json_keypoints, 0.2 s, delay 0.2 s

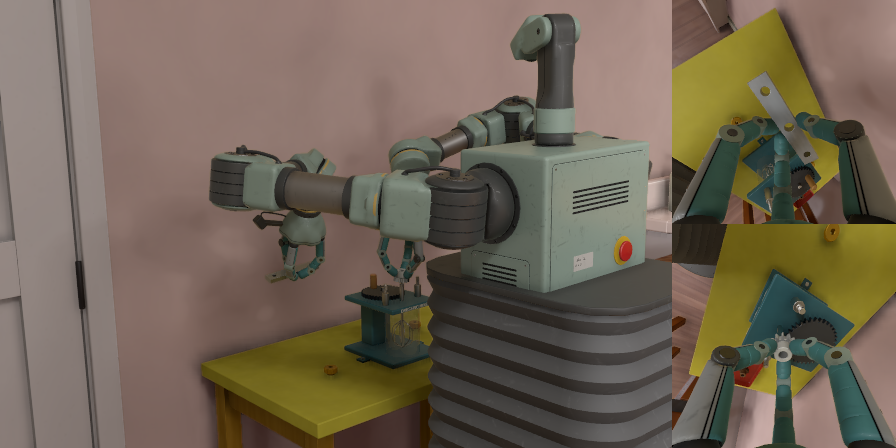R 476 -84 195, 12 -1 -99, 99 -1 12, 16, tips 0 -17 146, 13 8 146, -13 7 146. L 584 118 208, 37 -7 -93, 93 0 37, 17, tips 0 23 147, 10 -9 145, -10 -9 144. Base. Camera -829 1146 661, 76 -62 -20, -63 -77 -3
{"right": {"points": [462.0, -83.3, 313.9, 458.1, -83.8, 192.7, 493.6, -84.1, 196.8], "thumb": [0.0, -17.4, 146.4], "index": [13.5, 7.7, 145.9], "middle": [-13.0, 7.1, 145.9]}, "left": {"points": [538.8, 125.8, 319.1, 600.7, 118.0, 215.0, 566.5, 117.9, 201.2], "thumb": [0.0, 23.5, 146.6], "index": [9.7, -8.6, 144.6], "middle": [-9.6, -8.6, 144.4]}, "base": [0.0, 0.0, 0.000]}

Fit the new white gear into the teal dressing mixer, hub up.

{"right": {"points": [474.3, -83.1, 312.3, 464.5, -83.1, 192.2, 485.2, -83.2, 192.3], "thumb": [0.0, -8.4, 142.4], "index": [4.3, 1.0, 140.9], "middle": [-4.6, 1.4, 141.7]}, "left": {"points": [538.9, 125.7, 319.1, 594.1, 117.9, 212.3, 573.4, 117.9, 203.9], "thumb": [0.0, 13.8, 142.8], "index": [4.6, -3.0, 141.3], "middle": [-4.6, -2.8, 141.2]}, "base": [0.1, 0.0, 0.000]}
